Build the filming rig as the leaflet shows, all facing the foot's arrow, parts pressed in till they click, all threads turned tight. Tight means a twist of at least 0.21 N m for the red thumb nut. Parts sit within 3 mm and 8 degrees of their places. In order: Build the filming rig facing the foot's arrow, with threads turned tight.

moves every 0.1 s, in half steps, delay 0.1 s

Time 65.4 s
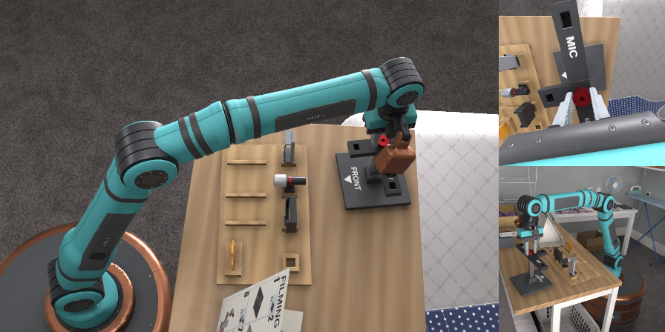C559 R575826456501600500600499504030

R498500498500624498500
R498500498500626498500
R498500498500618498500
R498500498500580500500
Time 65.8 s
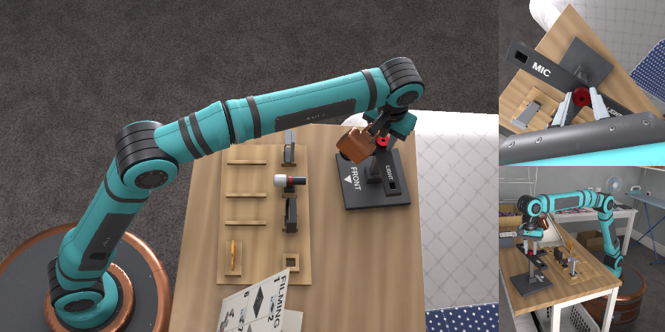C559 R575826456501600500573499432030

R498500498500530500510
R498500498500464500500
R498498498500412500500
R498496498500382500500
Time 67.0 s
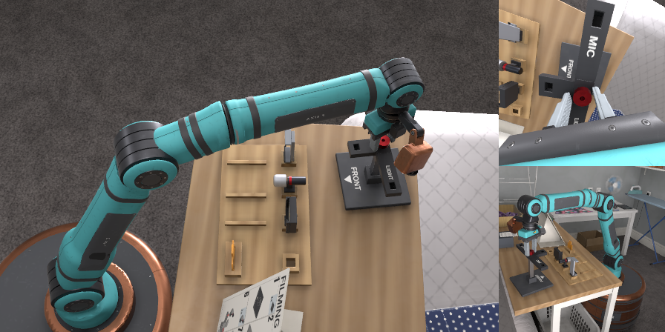C559 R575826456501600500582500558040

R498498500500372500500
R498498498500370498500
R498496498500370500500
R498496498500370500500
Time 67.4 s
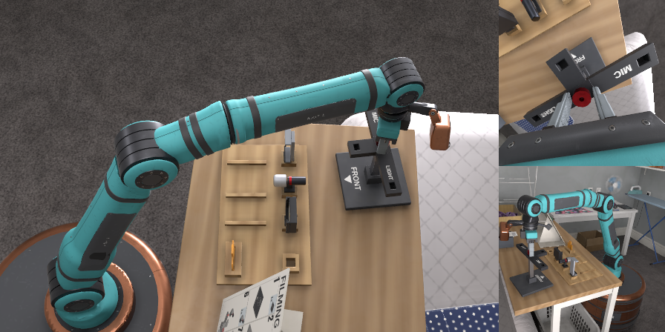C559 R575826456500600500512500599040

R498496498500372500500
R498498498500372500500
R498496498500370500500
R500498498500370500500
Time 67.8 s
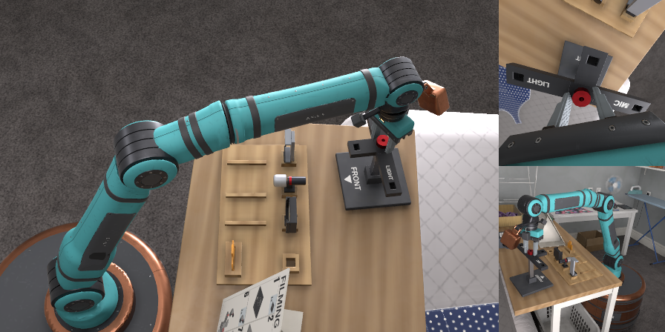C559 R575826456501600499434501576040

R500498498500370502500
R497498496500372502500
R498496498500372502500
R498496498500370500500
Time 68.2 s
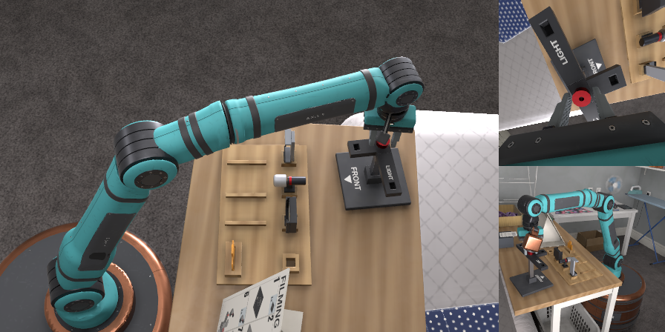C559 R575826456501600500400501502040

R498496498500370500500
R498498498500370500500
R498498498498372502500
R498498498498370502500
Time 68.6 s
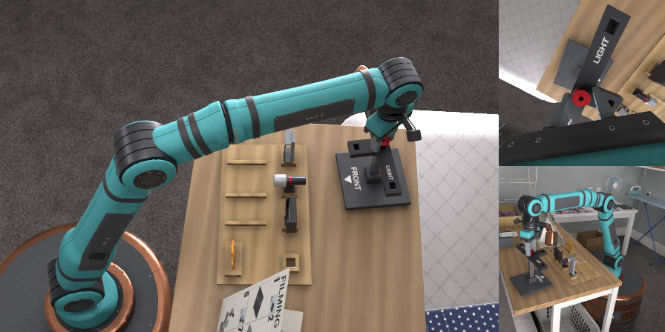C559 R575826456501600500432501427040

R498498500498378502500
R498496498500416500500
hold
hold
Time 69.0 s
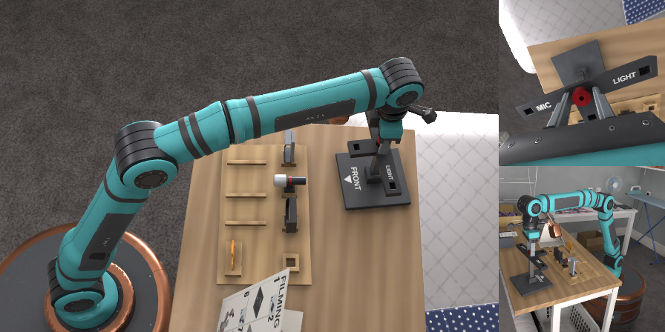C559 R575826456501600500500500400040

R500498500500500500460
hold
hold
R498498498
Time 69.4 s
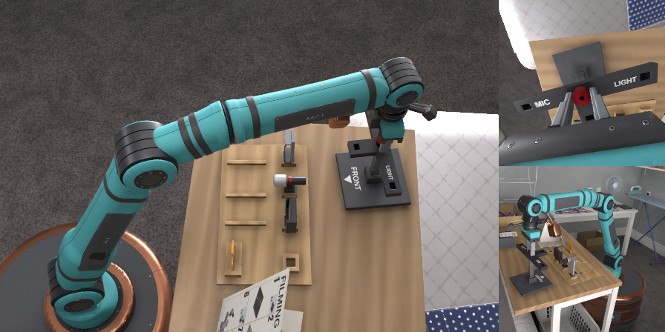C559 R575826456501600500504500400030

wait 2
R498498498500546500500
R498500498500592500500
R498500498500622500500
R500502498500626500500
